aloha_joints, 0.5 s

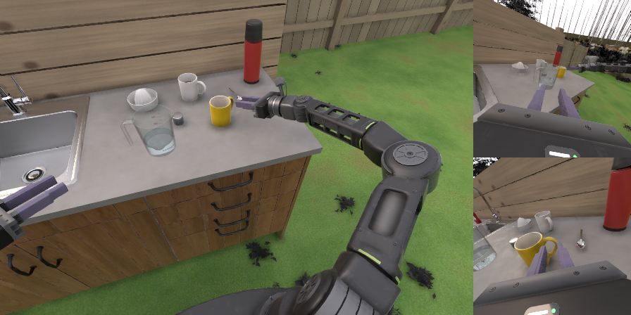R joints 56 55 59 81 7 18 99, 765 -267 87, 79 51 -33, 54 -84 -1, 26. L joints -56 -27 -89 124 48 53 57, 474 282 170, 66 -73 -18, -74 -67 1, 32. Torso joints 534. Camera 47 -23 630, 63 -20 -75, -30 -96 0
[-0.973, -0.480, -1.551, 2.157, 0.832, 0.924, 1.003, 0.29, 0.984, 0.961, 1.028, 1.417, 0.122, 0.323, 1.729, 0.24, 0.534]

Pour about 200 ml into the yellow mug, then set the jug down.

[-0.979, -0.481, -1.553, 2.159, 0.834, 0.919, 1.001, 0.29, 0.925, 1.080, 1.026, 1.220, 0.095, 0.483, 1.656, 0.24, 0.534]
